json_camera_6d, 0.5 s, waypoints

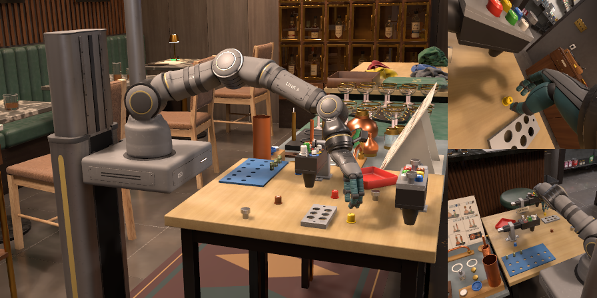R 289 117 1265, 2 97 26, 14 25 -96, 26, tips 12 20 105, 20 58 105, 5 59 106. Base. Camera 488, -3 -97 -25
{"arm": {"position": [0.289, 0.117, 1.265], "rotation": [0.990, -0.057, 0.131, 0.141, 0.254, -0.957], "gripper": 0.026, "thumb": [0.012, 0.020, 0.105], "index": [0.020, 0.058, 0.105], "middle": [0.005, 0.059, 0.106]}, "base": [0.000, 0.000, 0.000]}

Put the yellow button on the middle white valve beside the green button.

{"arm": {"position": [0.291, 0.150, 1.272], "rotation": [0.991, -0.060, 0.118, 0.129, 0.250, -0.960], "gripper": 0.026, "thumb": [0.013, 0.020, 0.105], "index": [0.020, 0.058, 0.105], "middle": [0.005, 0.059, 0.106]}, "base": [0.000, 0.000, 0.000]}
